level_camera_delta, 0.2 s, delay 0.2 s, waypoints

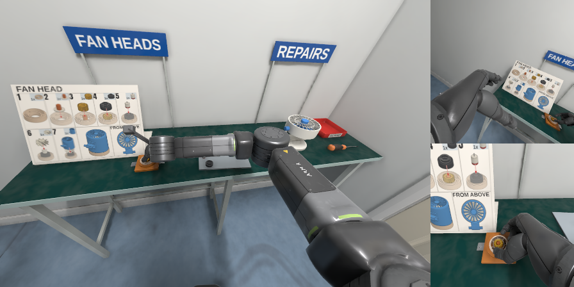R -248 428 420, -60 80 6, 10 0 100, 22, tips 15 21 124, 15 73 125, 7 43 72, -10 41 64, -21 39 57. L -524 196 12, 34 50 79, 84 22 -50, 96, tips 15 12 123, 21 -106 124, 4 -106 125, -13 -107 122, -28 -104 102. Base. Head -25 32. Camera 480, 4 64 77, 100 -7 0

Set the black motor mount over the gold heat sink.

R571500502499500501506t500496500i500504500m500500502r500500501l500501502 L500500500500500500500 B500500500
